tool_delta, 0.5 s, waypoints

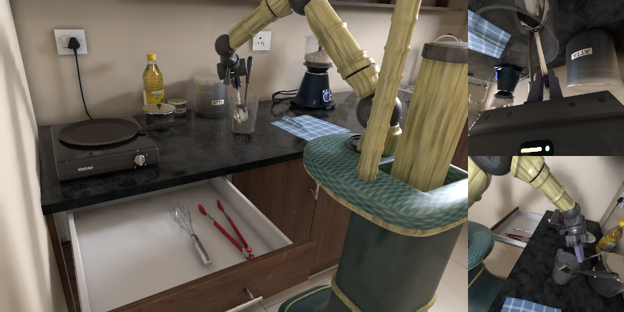R 25 308 1339, 21 74 64, -97 23 6, 12. Camera 620, 2 43 90, 100 -4 0

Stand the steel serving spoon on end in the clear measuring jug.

R505504504500500500488
